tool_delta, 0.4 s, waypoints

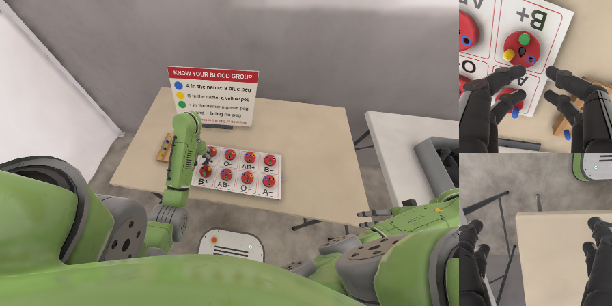R 558 658 86, 0 100 0, -99 0 16, 126, tips 18 -74 147, 18 74 147, -18 74 147, -18 -74 147. L -139 685 359, 0 100 0, -99 0 -11, 24, tips 18 20 147, 18 -20 147, -18 -20 146, -18 20 147. Base. Camera 767, 0 87 50, 100 0 0

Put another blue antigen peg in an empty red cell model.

R500500500 L392583502500500461499t500500500i500501500m500500500r500500500
